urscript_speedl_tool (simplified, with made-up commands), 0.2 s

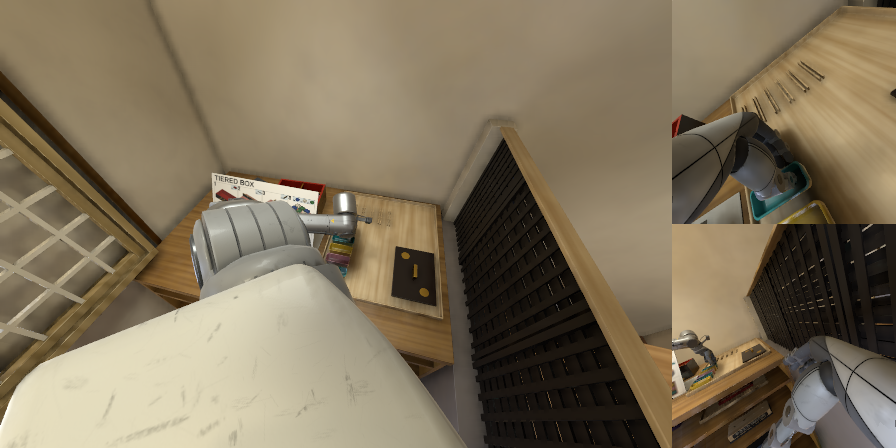R 151 640 -191, -37 52 77, 85 -14 50, 104, tips 9 -10 133, 25 112 135, 6 113 135, -11 113 131. L 59 733 581, -6 97 -23, -24 -24 -94, 14, tips 16 -36 134, 25 -66 135, 7 -65 135, -11 -44 71. Base. Head 64 48. Camera 765, 0 75 66, 100 0 0

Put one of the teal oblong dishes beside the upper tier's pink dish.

right: speedl(in_tool([0.000, 0.000, 0.000, 0.00, 0.00, 0.00]), a=5)
right: rq_move(0)
right: set_thumb([0.000, 0.000, 0.000])
right: set_index([0.000, 0.000, 0.000])
right: set_middle([0.000, 0.000, 0.000])
right: set_ring([0.000, 0.000, 0.000])
left: speedl(in_tool([0.000, 0.000, 0.000, 0.00, 0.00, 0.00]), a=5)
left: rq_move(245)
left: set_thumb([0.006, -0.021, 0.004])
left: set_index([0.000, 0.025, -0.005])
left: set_middle([-0.005, 0.030, -0.010])
left: set_ring([0.000, 0.000, 0.000])
set_base([0.000, 0.000, 0.00])
set_head([0.00, 0.00])
